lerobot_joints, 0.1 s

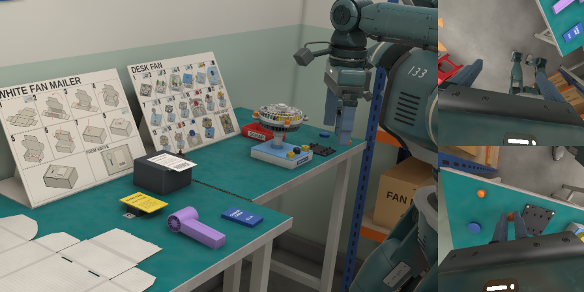R joints 61 126 -103 96 -75 53 -26, 81 -652 61, -1 0 -100, 18 98 0, 14. L joints -18 125 43 122 -51 89 -130, 329 256 344, 0 0 -100, 0 -100 0, 110. Torso joints 398. Base. Camera 621 1358 679, -7 -94 -33, -100 4 8
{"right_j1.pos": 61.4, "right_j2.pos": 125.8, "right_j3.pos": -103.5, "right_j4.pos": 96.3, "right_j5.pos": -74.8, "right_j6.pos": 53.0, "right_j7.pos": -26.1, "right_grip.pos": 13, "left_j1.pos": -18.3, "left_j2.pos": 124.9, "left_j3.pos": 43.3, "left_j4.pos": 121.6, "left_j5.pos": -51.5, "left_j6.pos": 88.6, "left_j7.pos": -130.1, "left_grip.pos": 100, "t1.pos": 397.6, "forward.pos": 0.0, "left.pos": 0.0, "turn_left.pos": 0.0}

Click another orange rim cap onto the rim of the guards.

{"right_j1.pos": 58.9, "right_j2.pos": 128.4, "right_j3.pos": -93.9, "right_j4.pos": 103.8, "right_j5.pos": -76.7, "right_j6.pos": 58.8, "right_j7.pos": -21.4, "right_grip.pos": 0, "left_j1.pos": -18.4, "left_j2.pos": 124.9, "left_j3.pos": 43.3, "left_j4.pos": 121.6, "left_j5.pos": -51.6, "left_j6.pos": 88.5, "left_j7.pos": -130.1, "left_grip.pos": 100, "t1.pos": 398.7, "forward.pos": 0.0, "left.pos": 0.0, "turn_left.pos": 0.0}
